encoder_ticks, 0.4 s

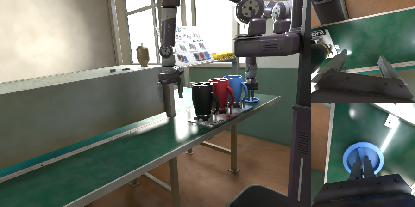R joints 33 78 25 82 -2 -5 28, 325 -356 769, -1 1 -100, 86 52 0, 11. L joints 35 46 24 102 0 8 -55, 345 387 945, 0 0 -100, 34 94 0, 94. Torso joints 876. Base. Camera -418 1100 1197, 75 -61 -25, -64 -76 -9
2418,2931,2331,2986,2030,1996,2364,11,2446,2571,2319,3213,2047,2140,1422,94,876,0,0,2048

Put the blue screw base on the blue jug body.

2406,2838,2349,3066,2035,1990,2355,0,2447,2571,2319,3213,2048,2139,1422,94,877,0,0,2048
